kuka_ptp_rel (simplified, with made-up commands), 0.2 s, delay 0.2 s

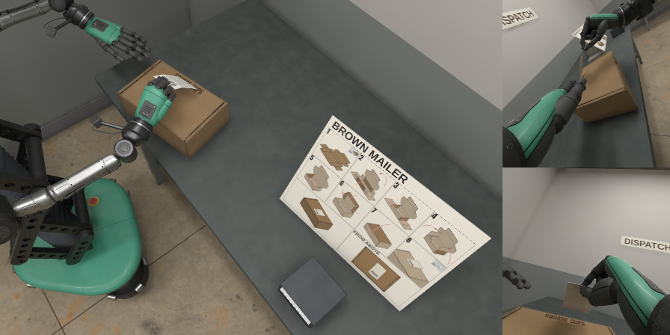R joints 0 7 -13 95 117 -29 -88, 508 -10 1017, 55 74 -39, 48 10 87, 0, tips 15 44 123, 17 54 124, 6 45 63, -10 43 56, -22 41 51. L joints -10 29 3 118 58 -60 -36, 417 204 938, 19 -17 -97, -71 65 -25, 30, tips 55 -104 74, 27 -143 97, 4 -154 102, -18 -145 97, -40 -123 85. Torso joints 376. Base. Camera 456 -738 1794, 20 44 -87, 93 -38 2

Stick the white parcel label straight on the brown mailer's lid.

R: PTP_REL {A1 0.49, A2 0.08, A3 -0.26, A4 -2.15, A5 2.97, A6 -1.24, A7 -3.52}
L: PTP_REL {A1 -0.01, A2 -0.03, A3 -0.05, A4 -0.07, A5 -0.04, A6 0.06, A7 -0.05}
L: GRIP(30.2)
